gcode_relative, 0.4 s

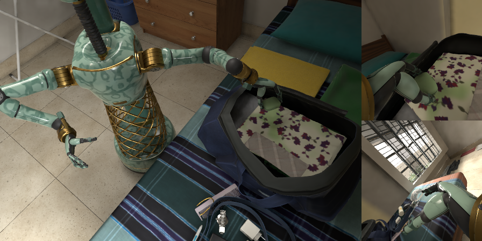R 380 -93 683, 34 94 -6, 93 -34 -10, 81, tips 13 -10 103, 18 89 104, 3 90 105. L 328 581 698, 46 15 -88, 19 -98 -7, 56, tips 13 -8 105, 17 -77 107, 3 -75 105. Camera 841 255 1397, -59 -1 -81, 14 98 -11

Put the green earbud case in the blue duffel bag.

T2 G91 G1 X-1.0 Y-1.1 Z-35.6 A0.0 B0.0 C0.0 S40.9
T2 M100 (thumb) 1.2 -0.1 0.0
T2 M100 (index) -0.9 -0.5 0.4
